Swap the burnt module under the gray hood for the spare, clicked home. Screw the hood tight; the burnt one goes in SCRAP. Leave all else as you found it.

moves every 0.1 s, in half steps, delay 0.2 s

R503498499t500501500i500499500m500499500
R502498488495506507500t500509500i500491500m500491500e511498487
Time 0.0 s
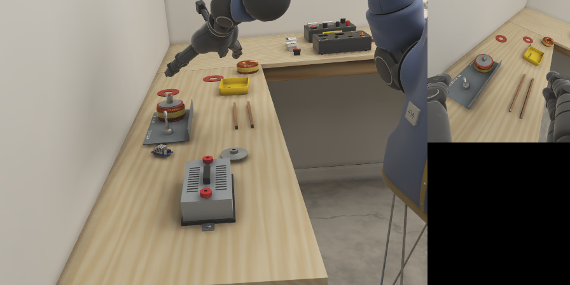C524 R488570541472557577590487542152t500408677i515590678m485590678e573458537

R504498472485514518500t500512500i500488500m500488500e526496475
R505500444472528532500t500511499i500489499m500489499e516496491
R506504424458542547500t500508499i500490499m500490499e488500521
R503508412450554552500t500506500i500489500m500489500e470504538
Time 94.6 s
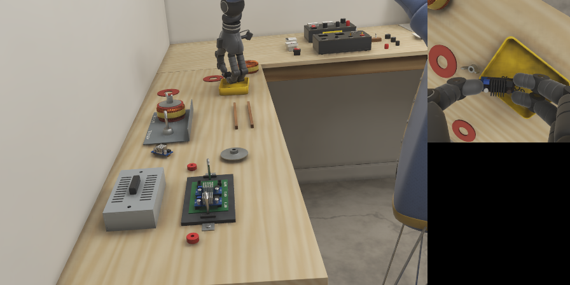C524 R502613648487596524544527414043t500465660i515531660m485531660e610501663

Rt500500501i500501500m500501500
Rt500499503i500503500m500503500
Rt500497505i500504500
Ri500503500m500503500
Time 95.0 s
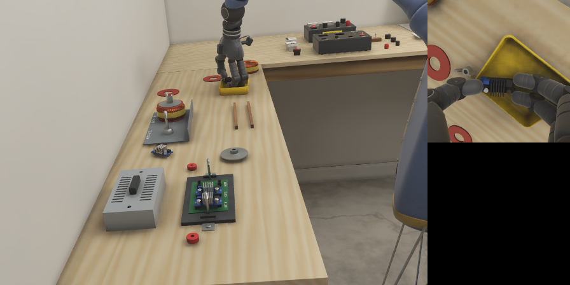C524 R502617649487596524544527414043t500465660i515531660m485531660e609502663

Rt500500498
Rt500501497
Rt500501498
hold
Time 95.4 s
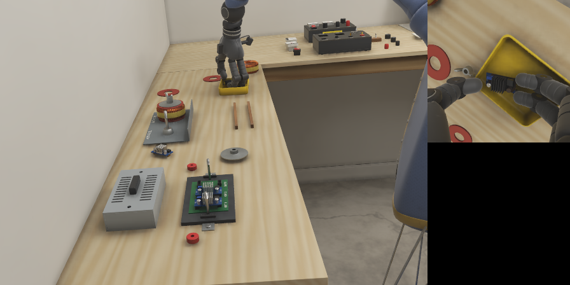C524 R502617648487596524544527414049t500463663i515534660m485534660e609502663

R501496496
hold
hold
Rt500499500i500502503m500502503
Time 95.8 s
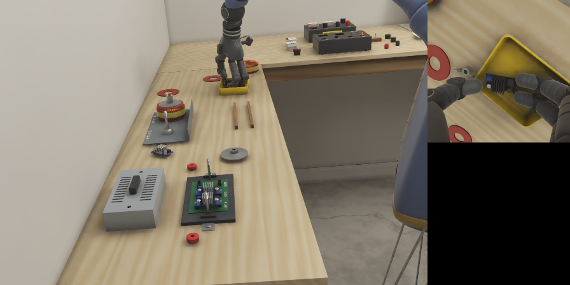C524 R502617648487596524544527414048t500464661i515534660m485535660e609502663

hold
hold
R503496499t500499500
hold
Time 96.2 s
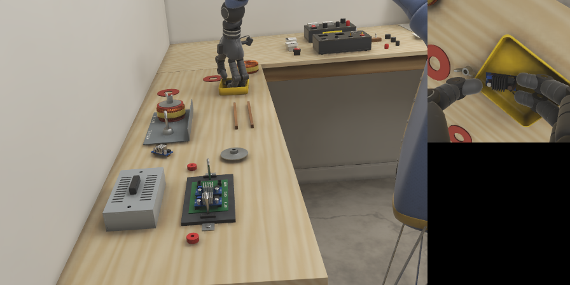C524 R502617648487596524544527414050t500463661i515536662m485536662e609502663

hold
hold
R501478496t500499501i500501502m500501502
R502454494
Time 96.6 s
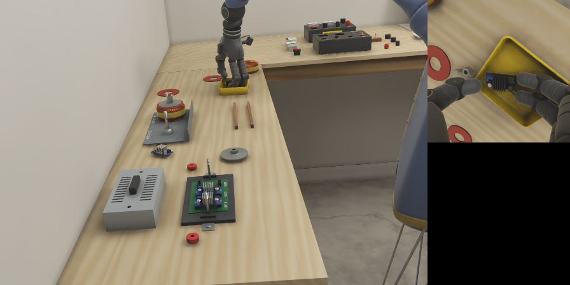C524 R502617649487596524544527414052t500462661i515536663m485537663e610502663

R503420492499496504500
R501402492497492508500e546470495
R497400480494490511500t500500501e548470496
R488410462493488513500e539478497
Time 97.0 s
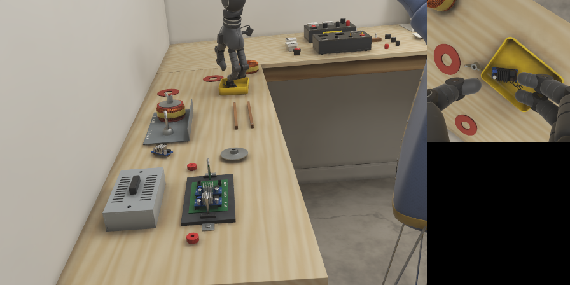C524 R502606648485596523545527415054t500462662i515538665m485538665e613499662

R475438427495486515500e515488495
R464464398497486516500t500499500e493494491
R459484382495486515500e477498488
R458490377495486515500e470500488
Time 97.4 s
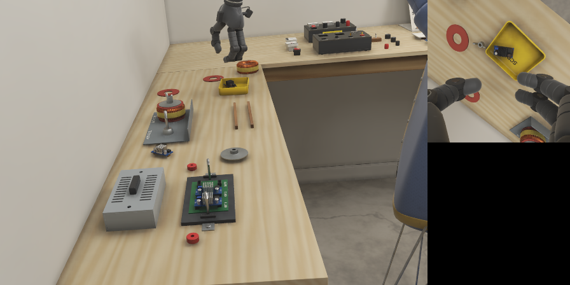C524 R499590637474595518550529418053t500462663i515537665m485538665e621493661

R461492380495486515500e467502484
R462492379495486513500e460502480
R460494380497486509500e451500470
R456494377497486508500e442496460
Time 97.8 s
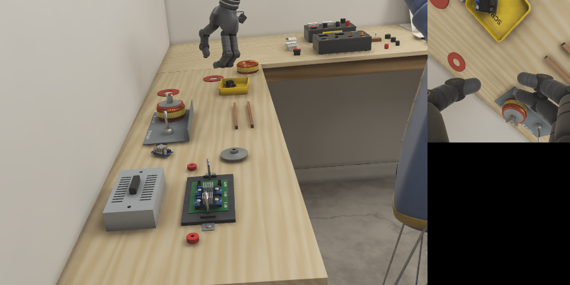C524 R490588612463592512554532422054t500461663i515537665m485538665e615491656

R456496377497488503500e435496450
R458496377496488499500e429496441
R458498379498488493500e425496431
R456498378500486489500e420496421
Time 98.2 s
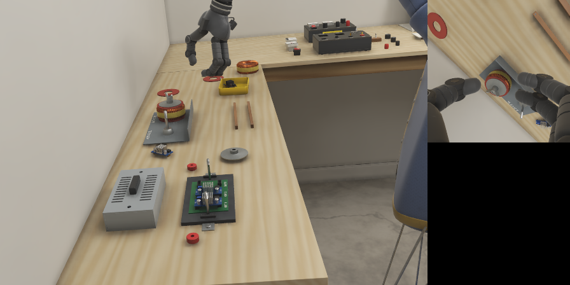C524 R481587587459591507560533427054t500461663i515537665m485538665e603489646

R456502378499488485500e415500409
R456502378498488480500e415504398
R456502377500488477500e411510384
R456502378500488477500e415514375
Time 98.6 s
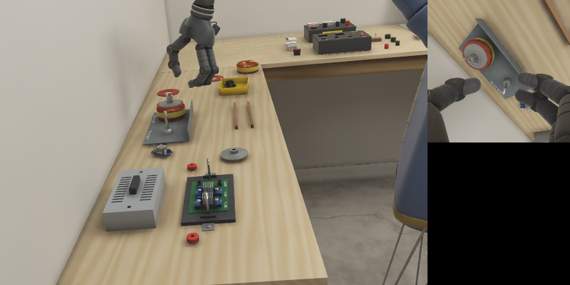C524 R472588562468595503569526433054t500461663i515537665m485538665e586488628

R457504381498488476500e419520370
R459504388498490476500e420532372
R462508396498490476500e422540371
R467516406498490480500
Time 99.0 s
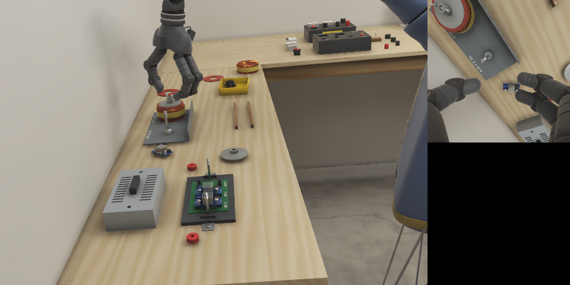C524 R463589537486599501578512439054t500461663i515537665m485538665e569490601

R477530433498494487500
R489544464500496494500
R499554491
R503558499
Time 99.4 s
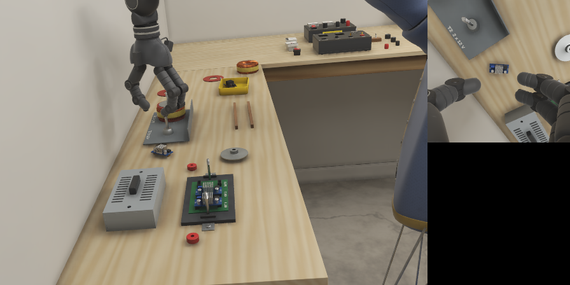C524 R457594520499600500582500443054t500461663i515537665m485538665e556497577

R502552501
R503544499
R503528499
hold
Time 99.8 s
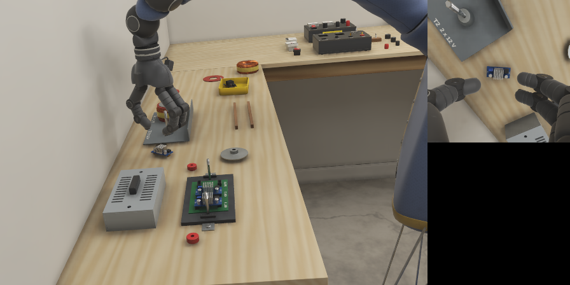C524 R457606519500600500583500444054t500461663i515537665m485538665e551503579

hold
hold
hold
hold
R502498501
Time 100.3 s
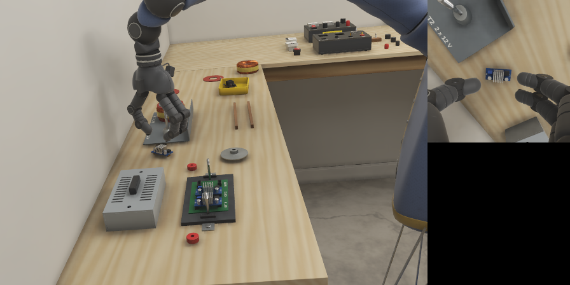C524 R457609519499600500583500444054t500461663i515537665m485538665e550505580

R504500501
hold
R502498501
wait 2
R501512498
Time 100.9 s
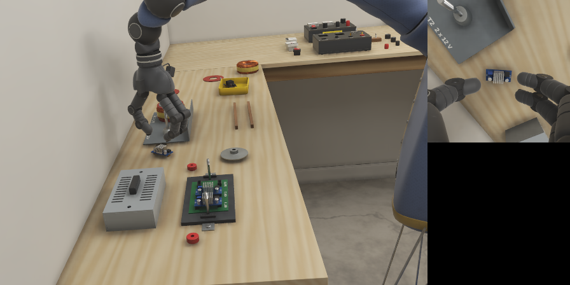C524 R457609520499600499583500444054t500461663i515537665m485538665e550505581

R501528496500502500500
R501538496
R501540498
R501534498
R503528499t500503497i500496495m500496495
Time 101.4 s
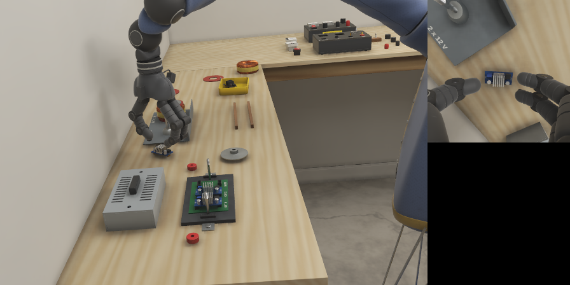C524 R456614519499600500582500443054t500461663i515537665m485538665e548508582

R503516499t500505495i500495495m500495495
R503508499m500495496
Ri500496499m500496499
Ri500495500m500495500
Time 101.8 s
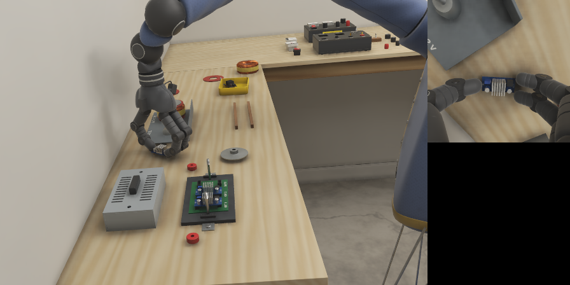C524 R456620519499600500582500443050t500462662i515535662m485535662e546512583

Rt500500501i500495500m500499500
Rt500506500i500495498m500495498
Rt500516496i500489495m500489495
Rt500523492i500484493m500483493
